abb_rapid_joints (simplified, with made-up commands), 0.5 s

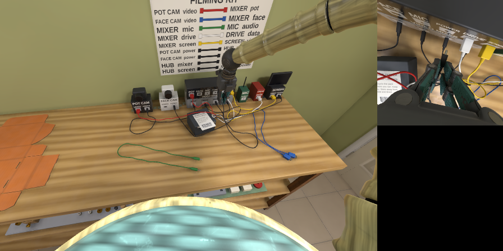R joints 129 21 32 98 -55 -47 34, 798 -144 116, 9 1 -100, 21 -98 1, 12. Torso joints 693. Base. Head 3 48. Camera 129 4 640, 67 3 -75, 5 -100 0
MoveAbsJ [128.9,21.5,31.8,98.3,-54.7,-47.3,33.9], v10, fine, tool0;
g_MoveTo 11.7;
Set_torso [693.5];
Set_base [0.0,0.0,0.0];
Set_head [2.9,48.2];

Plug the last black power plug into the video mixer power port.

MoveAbsJ [127.4,19.8,32.9,94.9,-53.3,-48.4,32.9], v50, fine, tool0;
g_MoveTo 0.0;
Set_base [0.1,0.0,0.0];
